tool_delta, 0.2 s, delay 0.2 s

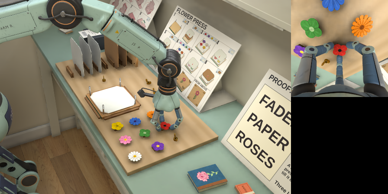R 90 798 925, 0 100 0, 74 0 67, 39, tips 0 -25 147, 25 14 147, -25 14 147. Base. Camera 1632, 2 59 81, 100 -3 0

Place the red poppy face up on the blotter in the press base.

R501500498500500500484t500503499i497498499m504498500 B500500500
